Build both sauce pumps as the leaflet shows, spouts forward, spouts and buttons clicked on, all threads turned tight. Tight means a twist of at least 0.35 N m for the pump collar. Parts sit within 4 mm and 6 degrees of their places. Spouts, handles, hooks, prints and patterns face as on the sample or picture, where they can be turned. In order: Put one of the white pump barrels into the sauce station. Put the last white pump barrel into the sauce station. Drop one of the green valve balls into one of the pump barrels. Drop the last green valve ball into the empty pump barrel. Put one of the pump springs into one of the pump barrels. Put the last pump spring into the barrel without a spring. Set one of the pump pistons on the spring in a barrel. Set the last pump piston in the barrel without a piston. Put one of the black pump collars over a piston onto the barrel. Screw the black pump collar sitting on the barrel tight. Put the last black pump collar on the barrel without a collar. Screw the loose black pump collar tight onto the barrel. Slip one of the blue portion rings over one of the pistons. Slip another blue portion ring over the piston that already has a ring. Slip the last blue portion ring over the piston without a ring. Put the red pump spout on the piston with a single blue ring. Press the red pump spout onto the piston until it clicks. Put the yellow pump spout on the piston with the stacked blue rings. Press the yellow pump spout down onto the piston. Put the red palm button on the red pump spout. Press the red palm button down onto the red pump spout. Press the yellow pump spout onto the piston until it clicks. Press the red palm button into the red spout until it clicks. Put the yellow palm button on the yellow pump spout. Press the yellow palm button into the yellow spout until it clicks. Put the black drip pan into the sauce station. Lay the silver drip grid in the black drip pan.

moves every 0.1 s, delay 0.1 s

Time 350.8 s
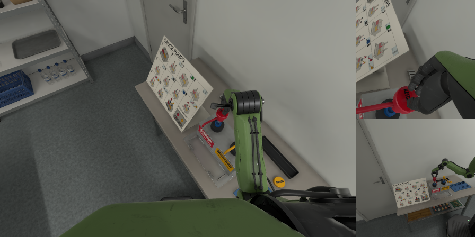C560 R548645345500600500516500599012t515533625i524560626m506560625r490541566e554631257

R499510499
R500509499
R501509499500500500500
R501512499
R502516499
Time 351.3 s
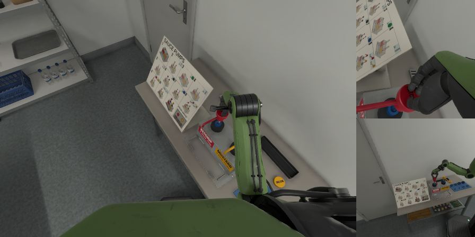C560 R547648346499600501516499599012t515533624i524560625m506560625r490541566e554631256

R503519499
R504523498t501501500i500501500
R504525498m500500501
R504526499
R505526500
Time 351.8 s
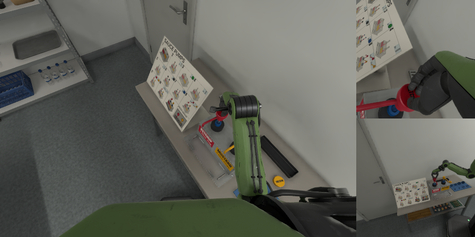C560 R547649347499600503516497599012t515534624i524561625m506560625r490541566e554631256

R501503506499500500500t501502500i500499500m500499500
Rt501506499i499497499m500497499r500500498
Rt501510497i499495498m500496498r500500497
hold
Rm500498499r500500497
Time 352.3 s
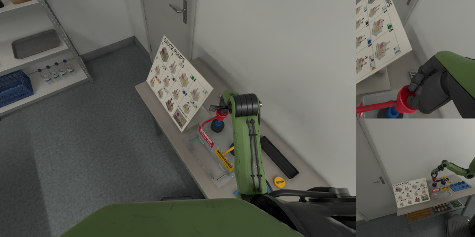C560 R547648346499600502516498599004t516539623i523558624m506558624r490541564e553631255

Ri500499500r500500497
Rt499489503i501504502m500504502r500500504
R502502501500499499500t499487504
R501502499t499486504r500500504
R501503498499499499500t499491502
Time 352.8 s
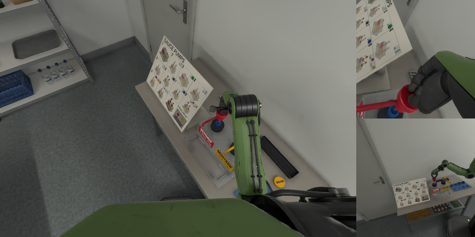C560 R547648346500600503515497599010t515534624i524560625m506560625r490540566e553631255

R501504498499499499500
R501504499499499499500t499495501
R501504499499499499500t499496501
R501504498499499499500t499497501i501503501
R501504498499499499500
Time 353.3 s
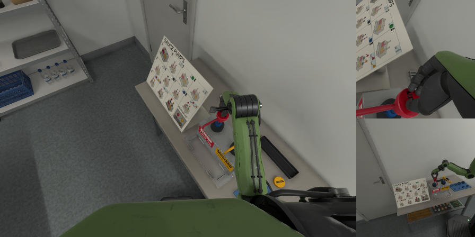C560 R547648346501600502513498599014t515530625i523558625m506560625r490540566e553631255

R501504498499499499500t499499500
R501504498499498499500t499500500i500504501
Ri500503501
R500504498498499499500t500501500
R501504498498499499500t500501500
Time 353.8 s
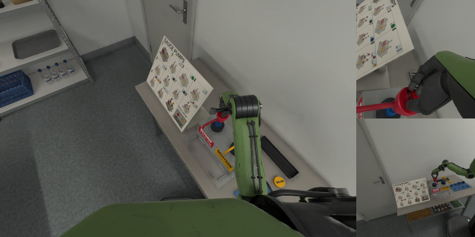C560 R547648345502600502511498599015t514530625i524561625m506560625r490540566e553631254

R501503498498499499500t500502499
R501501498t501503499
R501498499i500499500
R501492499
R500490500i500498500
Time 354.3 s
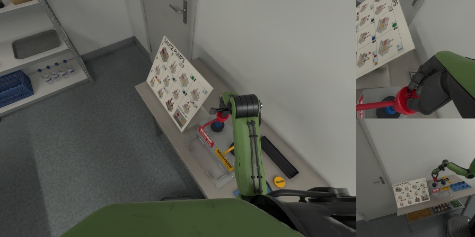C560 R547648344503600500510499599013t515533624i524562626m506560625r490540566e553631255

hold
hold
hold
hold
hold
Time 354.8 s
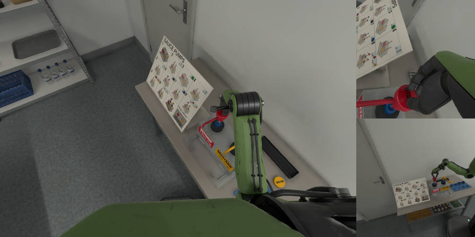C560 R547645344504600500510500599012t515533624i524560626m506560625r490540566e553631256

R504496500500502500500t500493500i500507499m500508500
R509494500500505501500t500484500i500516499m500516500
R518503499500510502500t500477500i500523500m500523500
R525514498500514503500t500482500
R530522496500516503500
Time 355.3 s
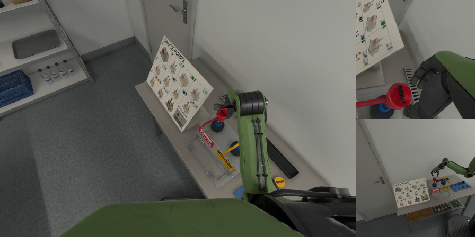C560 R553646344502600500521500598049t515515625i524579626m506579625r490540566e557630256

R533525494500517503500
R533526492499518503500
R532524491499518503500
R531522489499518503500
R529520487498518503500
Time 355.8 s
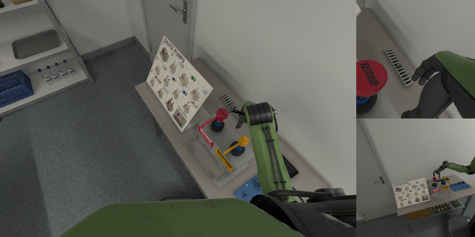C560 R569659340495600499552503586060t515509624i524584626m506585625r490540566e570628249

R526517486497517502500
R524515484497517502500
R522513484497518502500
R521512483497518502500
R520512482497518501500
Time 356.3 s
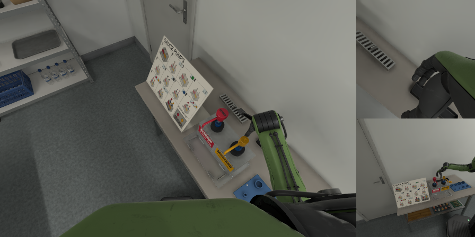C560 R582668332490599496577510563060t515509624i524584626m506585625r490540566e578625244

R519512481497517501500
R518512481497517500500
R518513480498518500500
R519514479499518500500
R519515478499518499500
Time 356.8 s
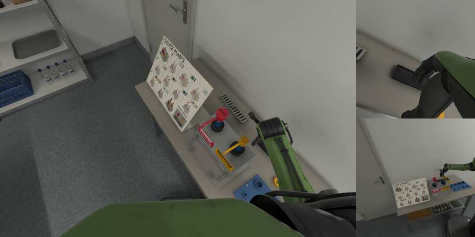C560 R592675321487599496593514533060t515509624i524584626m506585625r490540566e583623241

R520515477499518499500
R521516476500518498500
R522517476500518497500
R522517476500517497500
R523517476500517497500
